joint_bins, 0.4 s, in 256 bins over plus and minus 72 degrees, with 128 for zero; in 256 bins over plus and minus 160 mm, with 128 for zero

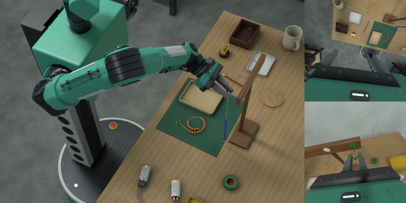R joints 134 -4 -126 108 -113 65 -56, 605 69 378, 83 -6 -55, -7 -100 -1, 19. L joints -1 123 18 94 125 -102 14, 451 516 560, 0 0 -100, 0 -100 0, 110. Torso joints 718. Base. Camera 840 -857 1722, -29 48 -83, 89 44 -5

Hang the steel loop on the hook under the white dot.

131 128 132 132 131 131 129 22 128 128 128 128 128 128 128 255 128 128 128 128
